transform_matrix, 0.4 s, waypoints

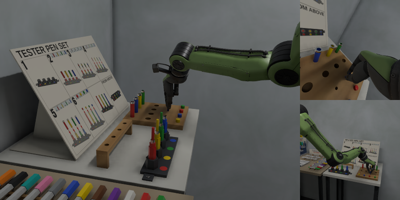R 509 -521 893, 2 -5 -100, 44 -90 5, 0, tips 15 38 125, 16 55 126, 6 44 66, -10 41 59. Camera 269 366 1208, 31 -90 -31, -94 -34 3
matrix: 0.900 0.436 0.021 0.509 0.437 -0.898 -0.049 -0.521 -0.002 0.053 -0.999 0.893; gripper: 0.000; thumb: 0.015 0.038 0.125; index: 0.016 0.055 0.126; middle: 0.006 0.044 0.066; ring: -0.010 0.041 0.059

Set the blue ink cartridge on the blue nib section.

matrix: 0.924 0.382 0.019 0.504 0.382 -0.923 -0.050 -0.503 -0.002 0.053 -0.999 0.939; thumb: 0.017 0.047 0.122; index: 0.017 0.045 0.123; middle: 0.006 0.045 0.064
